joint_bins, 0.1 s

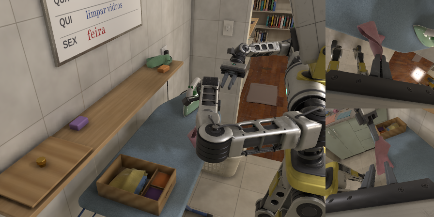R joints 108 93 -106 130 -46 51 -54, 339 -190 1132, 20 82 -54, 97 -23 0, 24. L joints 89 36 -84 117 91 -69 91, 382 10 1069, 8 -43 -90, 15 -89 43, 2. Torso joints 480. Base. Camera 236 941 1653, 30 -81 -50, -94 -33 -2

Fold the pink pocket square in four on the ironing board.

128 128 128 128 128 128 128 55 133 122 131 121 137 118 117 7 128 128 128 128
